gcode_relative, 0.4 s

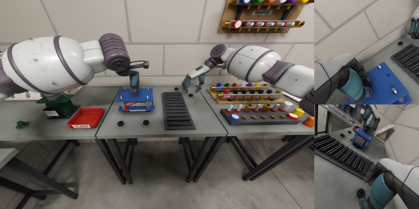R 894 -257 872, 0 1 -100, 8 100 1, 48, tips 21 24 153, 33 92 155, 9 92 154. L 771 105 943, 8 0 -100, -100 -1 -8, 11, tips 22 -41 153, 30 -74 155, 6 -71 155. Base. Head -1 37. Camera 269 -2 1229, 79 -2 -61, -2 -100 0

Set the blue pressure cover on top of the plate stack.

T1 G91 G1 X0.4 Y-0.3 Z-2.9 A0.0 B0.0 C0.0 S47.6
T2 G91 G1 X-0.3 Y-0.2 Z-5.0 A0.0 B0.0 C0.0 S0.0
T2 M100 (thumb) -2.6 12.8 5.6
T2 M100 (index) 0.7 -7.7 3.7
T2 M100 (middle) -0.7 -4.2 1.8
